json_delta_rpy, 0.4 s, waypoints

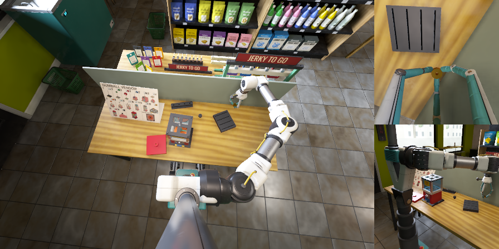R 646 -380 92, 0 0 -100, 100 -8 0, 24, tips 0 -18 199, 16 9 199, -17 10 200. Base. Camera 59 -8 1126, 36 2 -93, 3 -100 -1

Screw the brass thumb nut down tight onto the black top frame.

{"arm": {"position": {"x": -11.4, "y": 18.2, "z": 92.6}, "rotation": {"roll": 0.0, "pitch": 0.1, "yaw": 2.2}, "grip": 0.06, "thumb": {"thumb_x": 0.0, "thumb_y": 12.5, "thumb_z": -4.0}, "index": {"index_x": -16.5, "index_y": -8.5, "index_z": -6.0}, "middle": {"middle_x": 18.0, "middle_y": -10.5, "middle_z": -7.0}}, "base": {"forward": 0.0, "left": 0.1, "turn_left": 0.0}}
